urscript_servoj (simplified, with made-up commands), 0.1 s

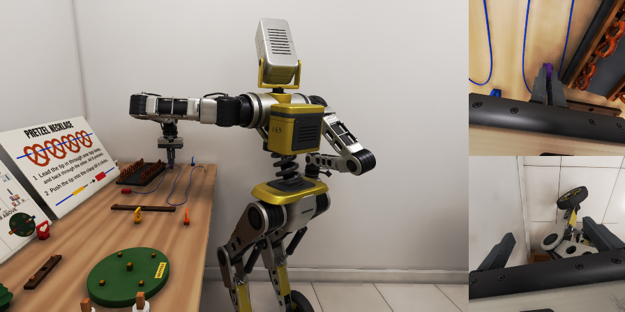R joints -58 0 19 136 15 -80 94, 80 -302 661, 0 -2 -100, -96 30 0, 110. L joints 92 53 -108 95 90 -74 11, 463 274 826, 0 0 -100, 53 85 0, 5. Torso joints 361. Base. Camera -709 678 1208, 80 -53 -27, -54 -84 4
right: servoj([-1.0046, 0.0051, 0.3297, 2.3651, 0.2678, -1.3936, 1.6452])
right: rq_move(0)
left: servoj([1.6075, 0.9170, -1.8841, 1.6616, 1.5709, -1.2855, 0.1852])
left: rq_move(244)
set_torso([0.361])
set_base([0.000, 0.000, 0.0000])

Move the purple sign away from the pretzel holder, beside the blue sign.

left: servoj([1.6613, 0.9123, -1.8452, 1.6706, 1.6113, -1.3655, 0.1909])
left: rq_move(255)
set_base([0.000, 0.000, -0.0002])
